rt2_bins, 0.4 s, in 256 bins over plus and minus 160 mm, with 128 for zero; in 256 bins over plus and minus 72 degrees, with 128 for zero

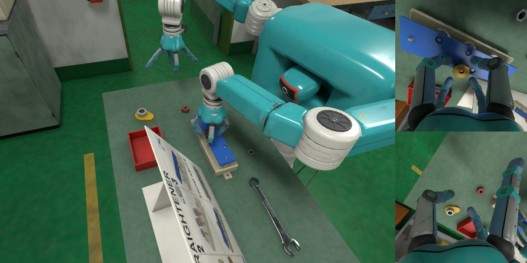R 357 -377 158, 0 -1 -100, 25 97 -1, 38, tips 0 -26 123, 92 0 112, 0 26 123, -96 0 109. L 390 -87 80, -1 0 -100, -82 57 0, 50, tips 0 31 123, 31 0 123, 0 -32 123, -32 0 123. Base. Camera 724 286 640, -40 -53 -75, -83 56 5

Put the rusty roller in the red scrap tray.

0 128 128 128 128 128 128 178 128 128 128 128 128 128 128 128 128 128 128 128 128 147 170 128 128 128 93 128 140 128 139 128 128 128 117 128 117 128 128 128 128 128
